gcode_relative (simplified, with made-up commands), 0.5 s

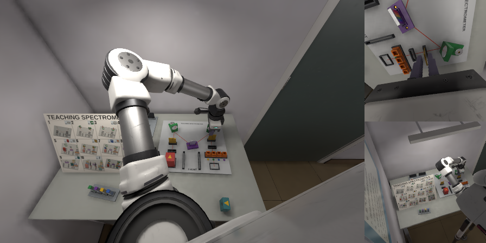R 594 -317 98, 0 -1 -100, 93 -38 1, 14. Base. Head -20 48. Camera 244 -28 655, 63 -23 -74, -34 -94 0

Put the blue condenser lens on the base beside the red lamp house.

G91 G1 X55.2 Y103.9 Z4.0 A0.0 B0.0 C-0.5 S25.7
